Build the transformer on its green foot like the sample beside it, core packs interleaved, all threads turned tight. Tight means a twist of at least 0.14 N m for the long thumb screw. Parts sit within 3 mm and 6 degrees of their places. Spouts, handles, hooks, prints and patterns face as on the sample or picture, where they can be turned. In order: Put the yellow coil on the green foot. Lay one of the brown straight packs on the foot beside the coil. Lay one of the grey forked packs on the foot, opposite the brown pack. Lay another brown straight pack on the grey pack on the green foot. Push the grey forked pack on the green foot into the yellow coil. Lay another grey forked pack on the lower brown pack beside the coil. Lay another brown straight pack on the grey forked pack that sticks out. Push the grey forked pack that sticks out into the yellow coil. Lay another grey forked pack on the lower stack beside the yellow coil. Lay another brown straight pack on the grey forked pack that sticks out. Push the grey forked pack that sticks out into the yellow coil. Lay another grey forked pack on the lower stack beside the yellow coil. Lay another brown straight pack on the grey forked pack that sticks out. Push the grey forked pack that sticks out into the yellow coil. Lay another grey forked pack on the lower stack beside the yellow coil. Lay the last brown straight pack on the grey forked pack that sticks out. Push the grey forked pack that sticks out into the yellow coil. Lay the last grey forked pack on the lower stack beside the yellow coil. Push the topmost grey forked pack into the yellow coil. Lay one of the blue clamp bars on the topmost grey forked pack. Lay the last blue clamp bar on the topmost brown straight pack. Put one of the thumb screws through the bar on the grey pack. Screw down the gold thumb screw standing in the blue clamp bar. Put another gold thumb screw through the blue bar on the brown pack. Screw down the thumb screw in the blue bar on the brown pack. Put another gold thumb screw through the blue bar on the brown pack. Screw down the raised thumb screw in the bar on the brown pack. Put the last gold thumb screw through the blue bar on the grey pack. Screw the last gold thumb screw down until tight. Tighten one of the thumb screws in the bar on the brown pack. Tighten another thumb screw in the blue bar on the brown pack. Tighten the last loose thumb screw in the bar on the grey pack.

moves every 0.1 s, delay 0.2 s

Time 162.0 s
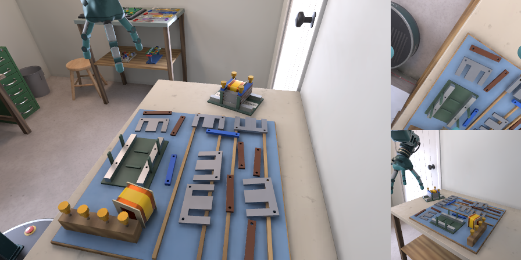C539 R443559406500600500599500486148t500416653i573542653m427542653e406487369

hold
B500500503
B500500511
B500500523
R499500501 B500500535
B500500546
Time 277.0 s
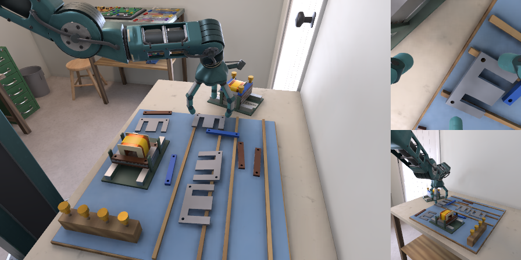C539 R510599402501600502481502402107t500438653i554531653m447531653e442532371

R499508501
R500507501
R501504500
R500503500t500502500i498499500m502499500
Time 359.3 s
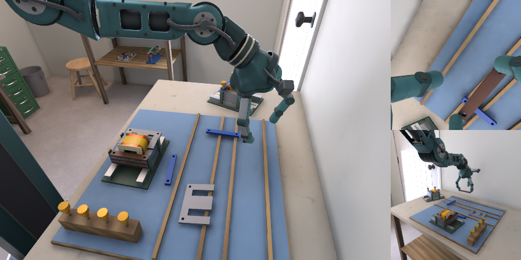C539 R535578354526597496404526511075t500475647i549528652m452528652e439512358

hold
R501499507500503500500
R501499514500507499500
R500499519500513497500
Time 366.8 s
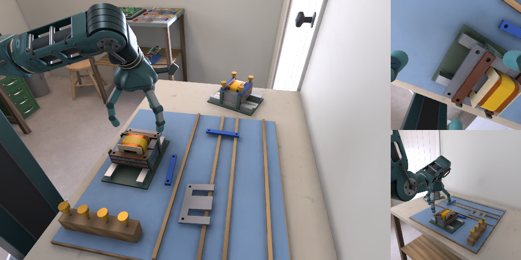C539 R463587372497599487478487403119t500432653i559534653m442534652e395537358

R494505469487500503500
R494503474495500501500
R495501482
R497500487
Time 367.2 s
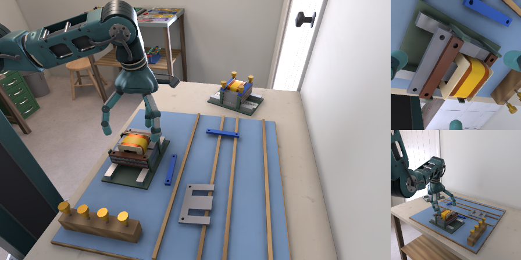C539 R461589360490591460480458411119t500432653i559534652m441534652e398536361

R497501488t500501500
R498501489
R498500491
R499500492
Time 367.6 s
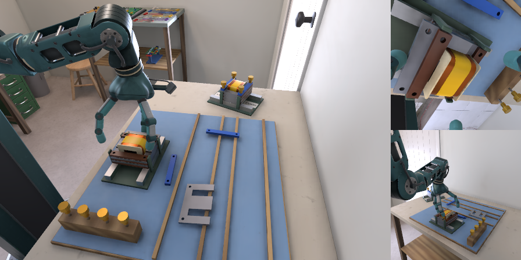C539 R460589355491591459480458411120t500431653i559534652m441534652e396536359

R499500494t500502500
R499500496
hold
hold
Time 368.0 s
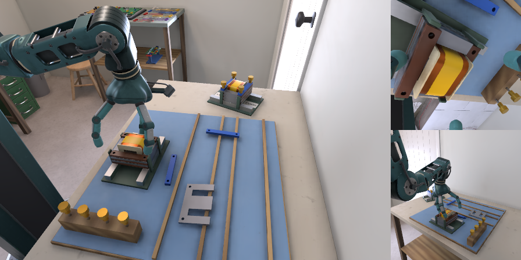C539 R459590352491591459480458411119t500431652i559534652m441534652e395537359

hold
R502492507t500501500i496498500m505497500
R504483513501500500500
R508473515505499499500i496497500
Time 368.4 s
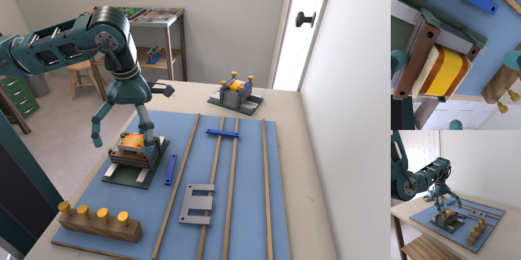C539 R459589352491591459480458411119t500432652i559534652m441534652e395537358

R513471510508498498500t500504501i496498501m504498501
R527486496507491499500t500513500i486492500m513492500
R541505481504482500500t500504500i499499500m501500500
R545517470503472500500t500504500i494496500m506497500
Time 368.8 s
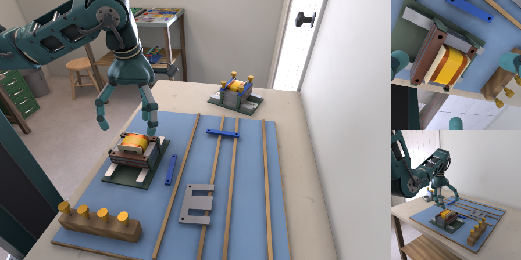C539 R462580357493593465481464409111t500433653i554531653m446531653e399536359

R542519466504464499500t500497500i506504500m493504500
R533517467504458499500
R526514471503456500500
R519512476503455501500
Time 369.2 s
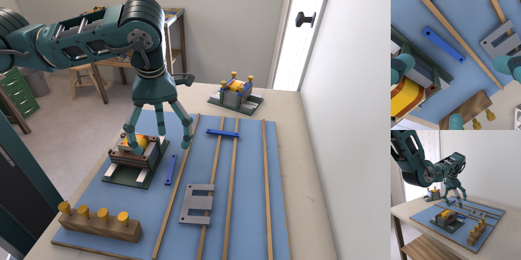C539 R481586345507595471522470407100t500439653i550529653m450529653e413530354

R515510479503455501500
R511509482502455502500
R509507484501456503500
R507506487501456504500
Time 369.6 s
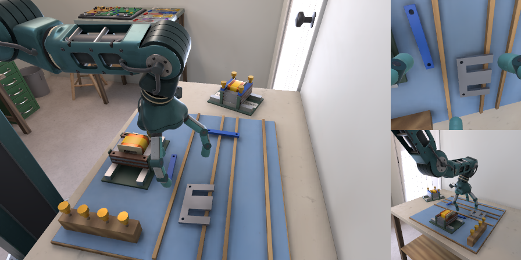C539 R489591335521597484573474437106t500438653i553531653m446531653e425523348

R505505489501456504500
R500505491500455504500
R497505492499455505500
R498505494498455505500
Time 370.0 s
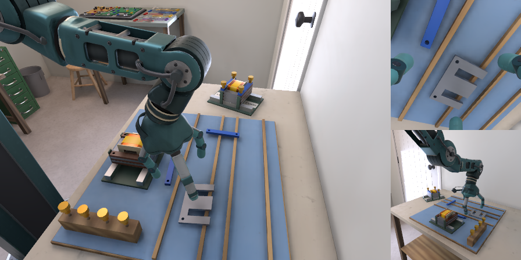C539 R491593330521598498597479485107t500438653i553531653m446531653e434515344

R501504494498456504500
R502504494498456504500
R502504494497456504500
R501504495496456504500
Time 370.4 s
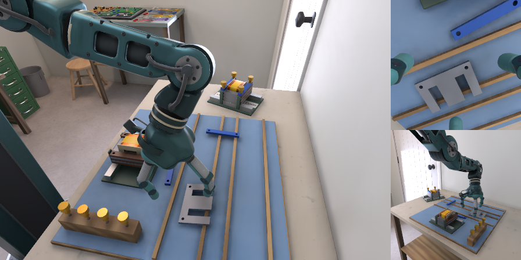C539 R490595327513599507587485546107t500438653i553531653m446531653e438511344

R500504496496456503500
R499504497496456502500
R499504497496456501500
R498505497496457500500
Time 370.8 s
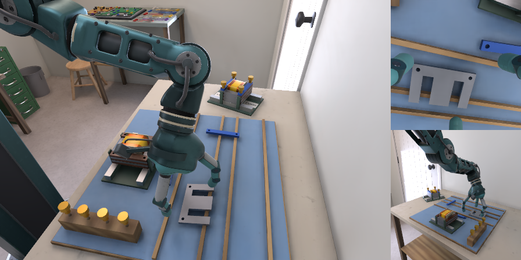C539 R491597325501600508536493593107t500438653i553531653m446531653e437514347

R498506497496460500500
R497507498497468500500
R498507498498478499500
R499505498499489499500
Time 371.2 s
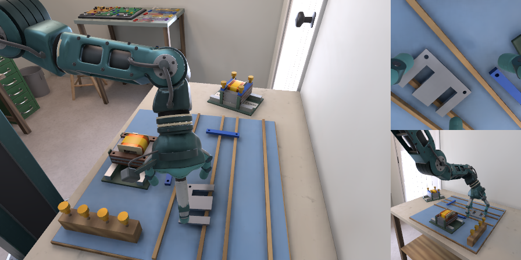C539 R490599323497600501478498598107t500438653i553531653m446531653e426523350

hold
R500500500
R500500500500500500500
hold
hold
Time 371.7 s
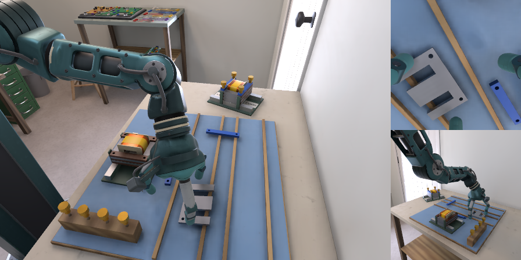C539 R489601323498600500464500593107t500438653i553531653m446531653e421526350

R499503501
R499507501
R500508501
R501507500
R500505500
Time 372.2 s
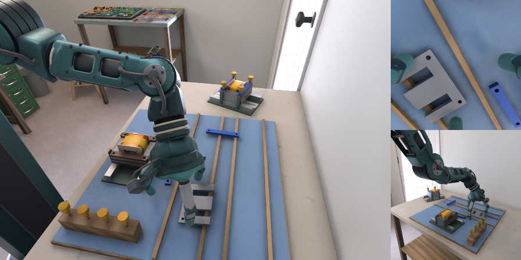C539 R489603323498600500464499593107t500438653i553531653m446531653e422526350

R499504500
hold
hold
Rt500505500i499499500m502499500
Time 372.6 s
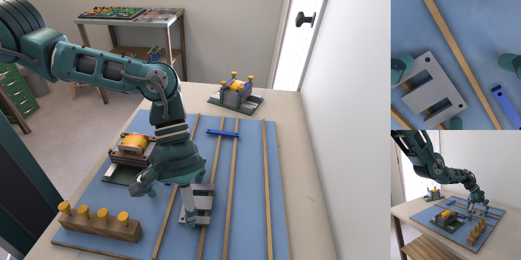C539 R489604323498600500464500593107t500438653i553531653m446531653e423525350

Rt500511500i494496500m507496500
R500501500t500512500i491495500m510494500
R500501500i490494500m509495500
Rt500501500i496497500m506497500
Rt500508499i490494499m513492499
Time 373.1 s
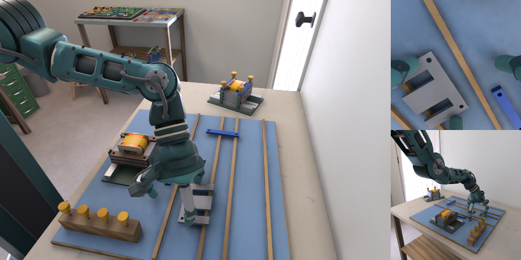C539 R489604323498600500464500593098t500444653i550529653m450529653e422525350

Rt500514498i484491497m521488497
Rm520488497
Rt500522497i486492496m526485495
hold
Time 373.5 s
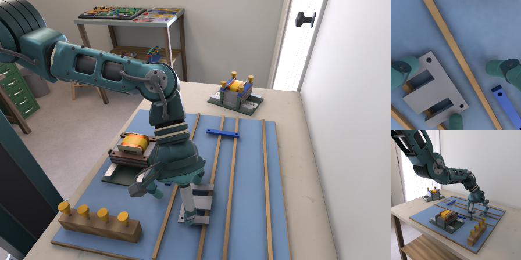C539 R489604323498600500464500593085t500445653i537521652m452528653e422525350

Rt500521497i495497499
hold
hold
hold
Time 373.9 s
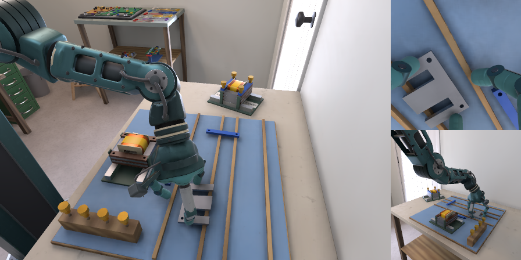C539 R489604323498600500464500593075t500445653i524514648m452528653e422525350

R500499500
R500497500
R500494500
R500491500
R500489500
R500488500
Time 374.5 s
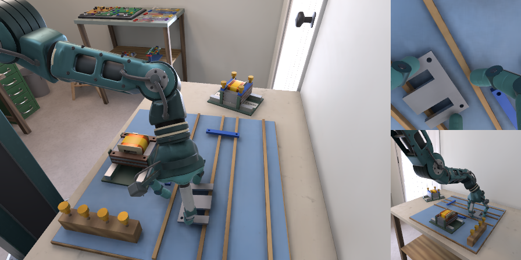C539 R489604323498600500464499593075t500445652i523514649m452528653e422525350

R500489500
R500493500
hold
hold
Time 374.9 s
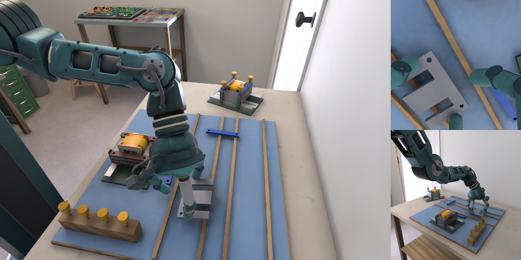C539 R489599323498600500464499593075t500445652i523514649m452528653e421526351

R501496499500509499500
R501492499500519499500
R502491500500530499500
R501492500501539499500
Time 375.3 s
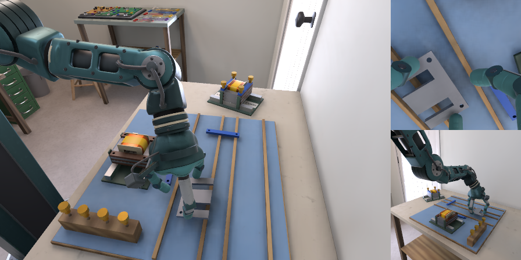C539 R489598323498600500468499595075t500445652i523514649m452528653e421526351

R502493499501544498500
R501494499502545498500
R497494500503545498500
R492494501503545498500
